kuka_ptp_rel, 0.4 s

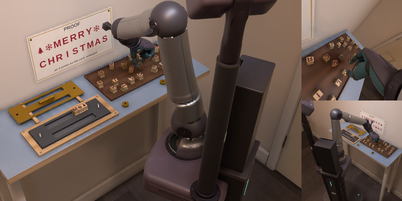R joints -5 14 -37 112 -36 51 94, 372 -280 76, -1 0 -100, -21 -98 0, 13, tips 15 27 125, 15 66 126, 7 44 74, -10 40 66, -22 39 59. Torso joints 567. Base. Camera -205 874 1013, 31 -68 -66, -90 -43 2

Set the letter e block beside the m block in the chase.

PTP_REL {A1 15.99, A2 14.98, A3 -2.63, A4 -16.46, A5 13.80, A6 8.34, A7 0.76}
GRIP(12.8)
